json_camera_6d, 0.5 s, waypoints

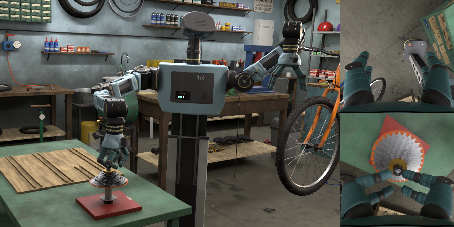R -201 199 1415, -5 98 17, 43 -14 89, 15, tips 19 -16 109, 19 16 109, -19 15 109, -19 -15 109. L 464 -107 1586, -4 98 18, -100 -5 2, 112, tips 19 66 131, 19 -66 131, -19 -66 131, -19 66 131. Base. Camera 595, 4 -98 -17
{"right": {"position": [-0.201, 0.199, 1.415], "rotation": [-0.900, -0.119, 0.420, 0.434, -0.136, 0.890], "gripper": 0.015, "thumb": [0.019, -0.016, 0.109], "index": [0.019, 0.016, 0.109], "middle": [-0.019, 0.015, 0.109], "ring": [-0.019, -0.015, 0.109]}, "left": {"position": [0.464, -0.107, 1.586], "rotation": [-0.029, 0.175, -0.984, -0.999, -0.047, 0.021], "gripper": 0.112, "thumb": [0.019, 0.066, 0.131], "index": [0.019, -0.066, 0.131], "middle": [-0.019, -0.066, 0.131], "ring": [-0.019, 0.066, 0.131]}, "base": [0.000, 0.000, 0.000]}

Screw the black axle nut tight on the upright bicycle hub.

{"right": {"position": [-0.204, 0.195, 1.436], "rotation": [-0.724, 0.093, -0.684, -0.689, -0.154, 0.708], "gripper": 0.015, "thumb": [0.019, -0.015, 0.110], "index": [0.019, 0.016, 0.110], "middle": [-0.019, 0.015, 0.109], "ring": [-0.019, -0.015, 0.109]}, "left": {"position": [0.464, -0.108, 1.587], "rotation": [-0.029, 0.174, -0.984, -0.999, -0.046, 0.021], "gripper": 0.112, "thumb": [0.019, 0.066, 0.131], "index": [0.019, -0.066, 0.131], "middle": [-0.019, -0.066, 0.131], "ring": [-0.019, 0.066, 0.131]}, "base": [0.000, 0.000, 0.000]}
